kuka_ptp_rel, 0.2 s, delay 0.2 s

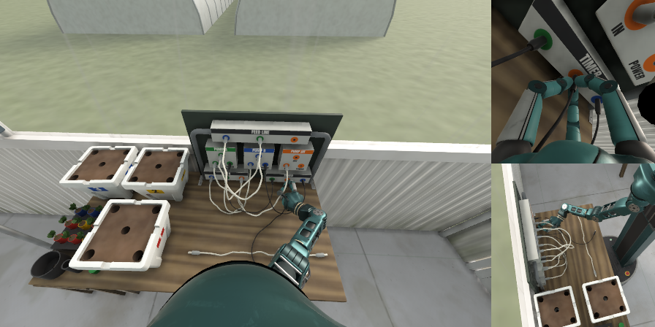R joints 48 27 47 70 -77 -19, 594 -275 830, 97 -10 -22, -2 -94 33, 5, tips 0 -9 151, 10 6 151, -10 6 151. Torso joints 661. Base. Camera 106 -7 1555, 67 -7 -74, -10 -100 0

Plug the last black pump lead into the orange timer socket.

PTP_REL {A1 -0.46, A2 1.24, A3 -2.25, A4 0.36, A5 0.75, A6 -0.84}
GRIP(51.3)
